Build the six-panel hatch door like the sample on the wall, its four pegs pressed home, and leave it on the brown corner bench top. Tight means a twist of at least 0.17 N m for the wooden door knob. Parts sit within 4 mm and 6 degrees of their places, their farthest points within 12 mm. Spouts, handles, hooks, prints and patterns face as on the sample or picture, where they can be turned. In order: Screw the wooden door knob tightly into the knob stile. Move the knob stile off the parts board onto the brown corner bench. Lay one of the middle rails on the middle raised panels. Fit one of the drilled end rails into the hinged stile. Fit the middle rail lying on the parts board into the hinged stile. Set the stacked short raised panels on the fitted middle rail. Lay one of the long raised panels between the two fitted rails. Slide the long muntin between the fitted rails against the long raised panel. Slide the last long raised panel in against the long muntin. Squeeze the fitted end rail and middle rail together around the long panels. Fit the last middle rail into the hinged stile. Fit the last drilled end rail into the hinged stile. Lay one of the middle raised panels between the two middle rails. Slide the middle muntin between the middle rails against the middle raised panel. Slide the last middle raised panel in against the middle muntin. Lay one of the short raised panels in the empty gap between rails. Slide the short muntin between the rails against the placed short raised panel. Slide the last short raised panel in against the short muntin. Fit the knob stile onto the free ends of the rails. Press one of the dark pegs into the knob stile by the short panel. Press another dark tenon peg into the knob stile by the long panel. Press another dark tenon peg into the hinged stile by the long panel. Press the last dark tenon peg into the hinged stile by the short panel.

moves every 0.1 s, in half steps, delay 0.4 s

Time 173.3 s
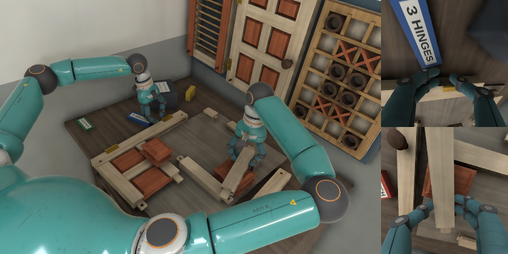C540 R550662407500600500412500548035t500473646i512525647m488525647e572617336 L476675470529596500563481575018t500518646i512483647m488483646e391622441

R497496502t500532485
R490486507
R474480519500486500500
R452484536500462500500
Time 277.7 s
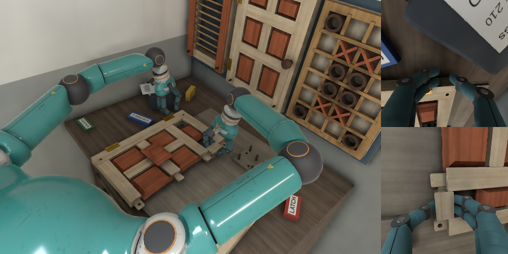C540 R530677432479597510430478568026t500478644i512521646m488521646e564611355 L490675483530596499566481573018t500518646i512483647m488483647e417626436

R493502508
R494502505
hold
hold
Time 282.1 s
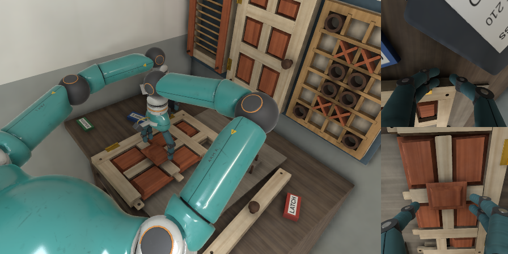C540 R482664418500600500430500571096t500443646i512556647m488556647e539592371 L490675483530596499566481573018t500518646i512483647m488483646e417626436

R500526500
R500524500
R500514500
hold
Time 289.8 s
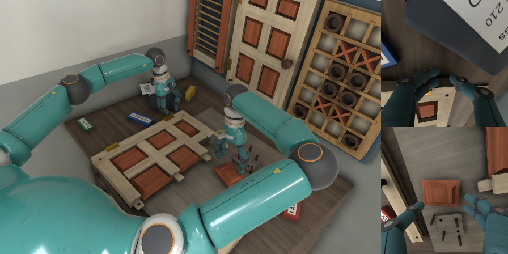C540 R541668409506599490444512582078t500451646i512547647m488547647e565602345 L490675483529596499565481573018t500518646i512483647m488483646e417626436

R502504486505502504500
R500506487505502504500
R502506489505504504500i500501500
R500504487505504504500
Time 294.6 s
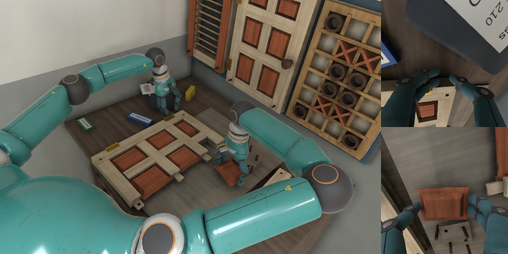C540 R541675404500600500448500585084t500448646i512549647m488549646e569607335 L490675483530596499565481573018t500518646i512483647m488483646e417626436

R498498531473486480500e462488586
R499500536473484480500e456492588
R499500536472486479500e449494588
R499500536473486478500
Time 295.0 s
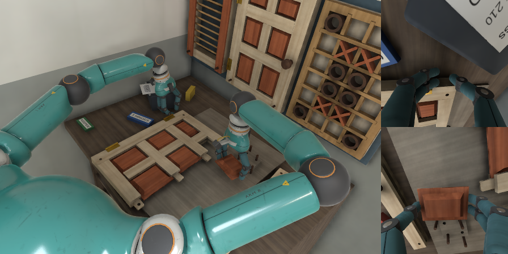C540 R541669406502600496446505584084t500448646i512549647m488549646e567603339 L490675483529596499565481573018t500518646i512483647m488483646e417626436

R498502534476486478500
R499504528477488480500
R500514520486492485500
R500522513494496492500
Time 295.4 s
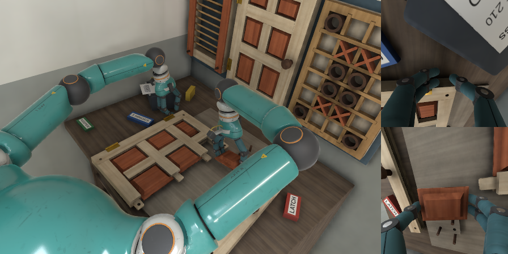C540 R542669413519595476440530574084t500448646i512549647m488549646e557601358 L490675483529596499565481573018t500518646i512483647m488483646e417626436

R501518504
R501510502
hold
hold
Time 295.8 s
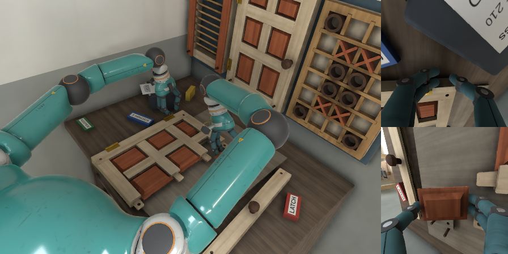C540 R542671419534587464440550563084t500448646i512549647m488549646e547603372 L490675483529596499565481573018t500518646i512483647m488483646e417626436

hold
hold
hold
R498500501501498502500
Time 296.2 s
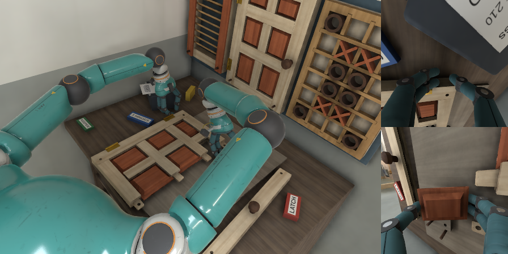C540 R542673420536586463440551562084t500448646i512549647m488549646e547605374 L490675483530596499565481573018t500518646i512483647m488483646e417626436

R495502504506496505500
R495502504508496507500
R497502502506498505500i500493500m500492500
R497502502504500505500
R495502504504500505500
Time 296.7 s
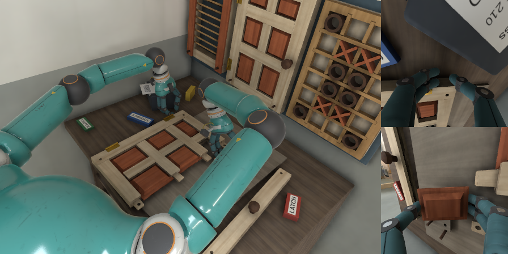C540 R542673420535586464440551562084t500448646i512549647m488549646e547605373 L490675483530596499565481573018t500518646i512483647m488483646e417626436

R495502506506500505500
R493502508505500504500
R493502508504500505500
R493502508504500505500
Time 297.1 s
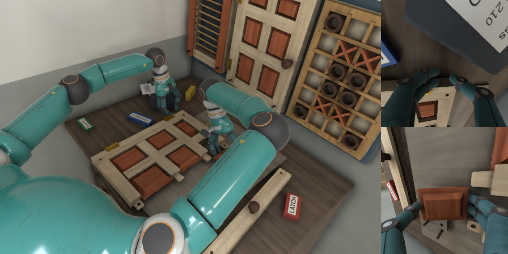C540 R541674421532589469437545563084t500448646i512549647m488549646e549605371 L490675483530596499565481573018t500518646i512483647m488483646e417626436

R495502506504500505500
R494502505505500504500
R494502505505500504500
R495502506504500505500
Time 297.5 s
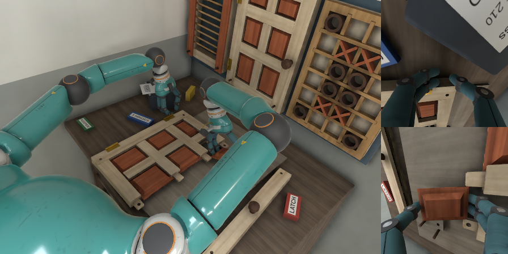C540 R539674423529592472435540564084t500448646i512549647m488549646e550605371 L490675483530596499565481573018t500518646i512483647m488483646e417626436

R495500506502500503500
R496500505502500503500
R497500502
hold
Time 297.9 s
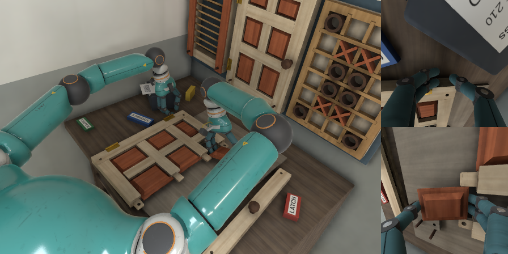C540 R538675424526593475434536566084t500448646i512549647m488549646e550605370 L490675483530596499565481573018t500518646i512483647m488483646e417626436

hold
hold
R498502501499504498500
R498502501498506497500
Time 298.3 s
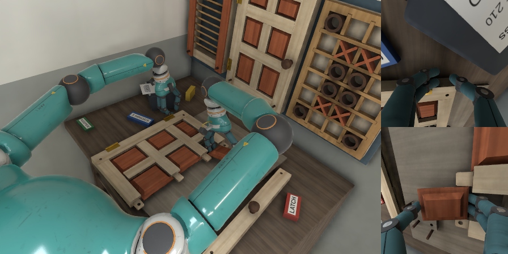C540 R537675425524594477433533566084t500448646i512549647m488549646e551606370 L490675483530596499565481573018t500518646i512483647m488483646e417626436

R497502502499504498500e492496506
R498504504501502502500e496494501
R498504504e500498497
R500504503502500503500t500510500i500494500m500493500
R498508501510500510500t500509500i500495500m500494500
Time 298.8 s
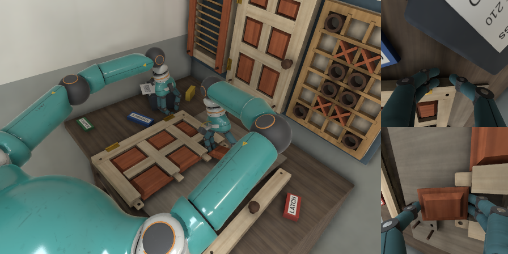C540 R536675425524594476435534568084t500448646i512549646m488549646e550606371 L490675483530596499565481573018t500518646i512483647m488483646e417626436

R498510501518500517500t500508500i500496500m500495500
R498510501516500515500m500496500
R497506502509500508500t500507500i500497500
R496504505505500506500i500498501m500497501
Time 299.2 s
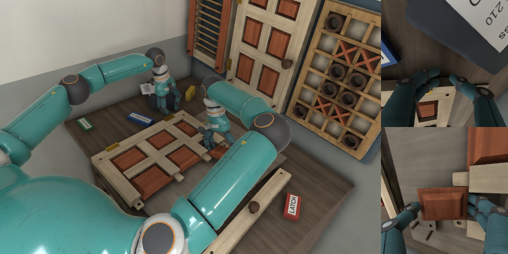C540 R536675426522595477435532568084t500447646i512548646m488548646e550605371 L490675483530596499565481573018t500518646i512483647m488483646e417626436

R495504506508500507500
R495506504508500507500t500507501
R495506504508500507500t500509500i500496500m500495500
R495504506505500506500t500513500i500493500m500492500
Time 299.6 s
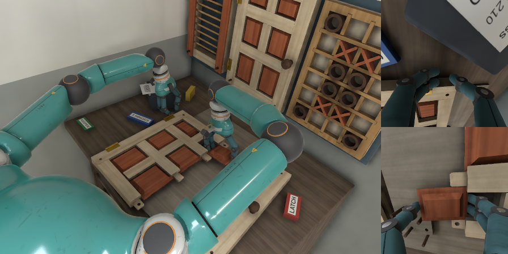C540 R535677426513598487432518571085t500446645i512548646m488548646e555606365 L490675483529596499566481573018t500518646i512483647m488483646e417626436

R493504508504500505500t500514500i500492500m500491500
R492506509505500504500
R493506508508500507500t500512500
R495506504506500508500i500493500m500492500
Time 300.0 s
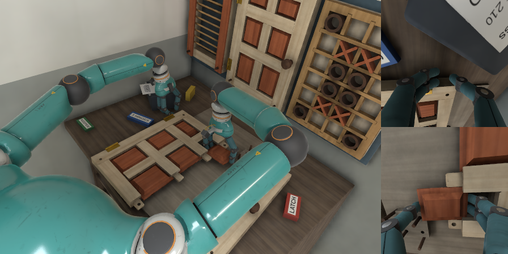C540 R534678427507600493431510572085t500447645i512549647m488549647e557607363 L490675483530596499565481573018t500518646i512483647m488483646e417626436

Rt500511500m500493500
Ri500494500
R500502500t500510500
Rt500509500i500495500m500494500
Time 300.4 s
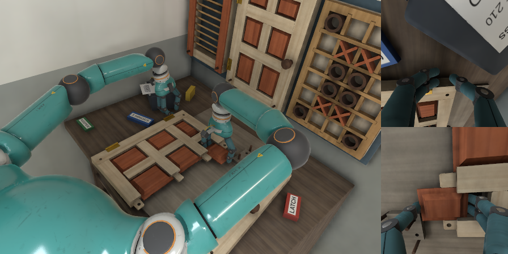C540 R533679429502600498431503572084t500447645i512548647m488548647e559608362 L490675483530596499565481573018t500518646i512483647m488483646e417626436

Rt500505500i500497500m500497500
Rt500501500i500499500m500499500
Rt500499500i500501500m500501500
Rt500497500i500503500m500503500
Rt500497500i500504500m500504500
Rt500496500i500506500m500507500
Rt500498500i500507500m500507500
Ri500506500m500507500
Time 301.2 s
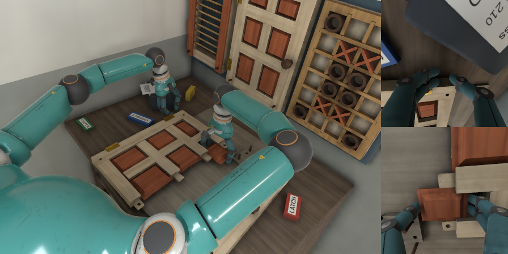C540 R532679429500600499431501572086t500446645i512549646m488549646e559608361 L490675483530596499565481573018t500518646i512483647m488483646e417626436

Rt500501500i500505500
hold
R500500500503500500500i500502500m500502500
R502496499506500505500i500501500
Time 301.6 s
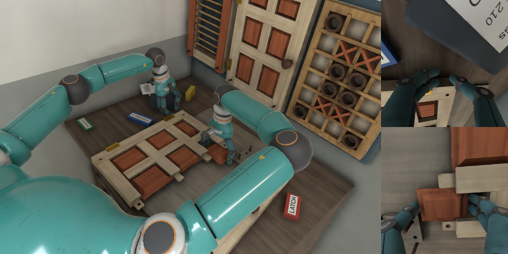C540 R532679429500600499431501572094t500442645i512554647m488554646e559608361 L490675483530596499565481573018t500518646i512483647m488483646e417626436

R503490498512500513500m500499500
R505486494519498518500i500498500m500498500
R505484494523498520500
R505484494523500520500i500498500m500498500e527504442
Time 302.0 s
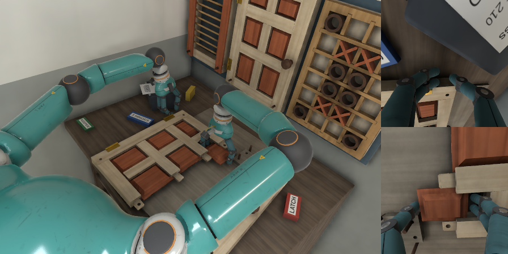C540 R532679429500600500431500572097t500443645i512558647m488558646e560608360 L490675483530596499565481573018t500518646i512483647m488483646e417626436

R503488498518504517500e518500457
R498494507510510510500
R492498516504514505500
R490502520501516502500
